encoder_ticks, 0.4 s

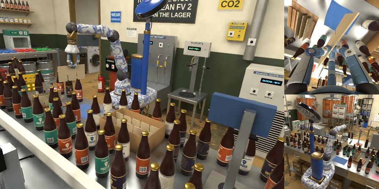R joints 13 11 3 78 -3 89 -93, 481 -97 362, 3 -6 -100, 14 99 -5, 0, tips 0 -10 146, 5 4 146, -5 4 145. Torso joints 585. Base. Camera 1209 1028 632, -77 -54 -34, -59 81 5
2201,2169,2078,2936,2009,3057,993,0,0,-10,146,5,4,146,-5,4,145,585,0,0,2048

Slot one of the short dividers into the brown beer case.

2096,2151,2141,2933,2002,3092,1138,18,0,10,133,-18,-11,126,18,-10,126,585,0,0,2048
